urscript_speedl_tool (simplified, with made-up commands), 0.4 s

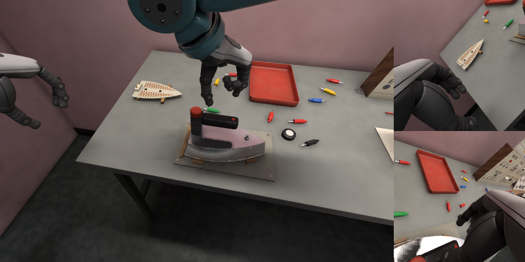R 54 247 296, 0 100 0, 90 0 43, 30, tips 15 16 124, 15 78 125, 6 44 74. L -281 245 249, -1 100 1, -33 0 -95, 42, tips 15 -18 124, 24 -75 125, 6 -75 125. Base. Camera 1206, 0 77 63, 100 0 0

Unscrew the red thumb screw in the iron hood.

right: speedl(in_tool([0.035, -0.115, -0.019, 0.00, 0.00, 0.36]), a=5)
right: rq_move(174)
right: set_thumb([0.000, 0.000, 0.000])
right: set_index([0.000, 0.000, 0.000])
right: set_middle([0.000, 0.000, 0.000])
left: speedl(in_tool([0.000, 0.000, 0.000, 0.00, 0.00, 0.00]), a=5)
left: rq_move(142)
left: set_thumb([0.000, 0.000, 0.000])
left: set_index([0.000, 0.000, 0.000])
left: set_middle([0.000, 0.000, 0.000])
set_base([0.000, 0.000, 0.000])
